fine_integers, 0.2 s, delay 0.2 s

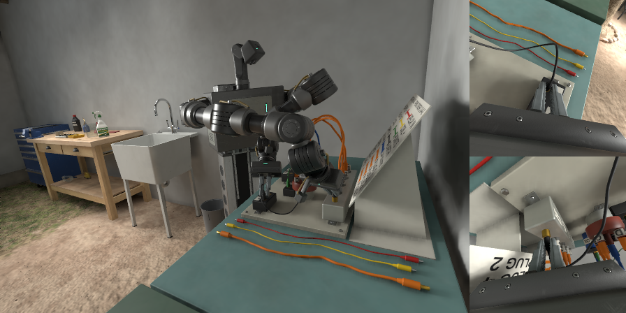R 614 51 908, -29 66 -70, -91 -41 -1, 10. L 442 -103 870, 59 -41 -69, -58 -82 0, 10. Base. Camera 1190 -440 1237, -92 30 -26, 33 94 -9
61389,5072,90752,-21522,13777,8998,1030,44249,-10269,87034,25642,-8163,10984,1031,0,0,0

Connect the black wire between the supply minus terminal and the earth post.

61422,5034,90594,-21646,13951,9004,2530,44189,-10288,86888,25749,-8305,10671,2031,-2,0,-5
